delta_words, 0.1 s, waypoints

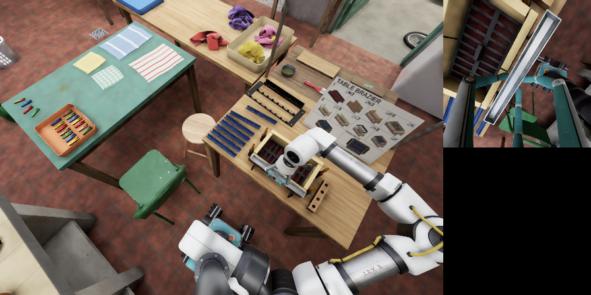R 247 833 226, -1 100 -2, -64 -2 -77, 29, tips 0 -28 199, 13 12 197, -13 12 197. Base. Camera 970, 0 91 41, 100 0 0

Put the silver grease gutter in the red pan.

R left 4 down 3 near 4 tipaway 0 close 14t500516496i494489497m505489497 B500500500
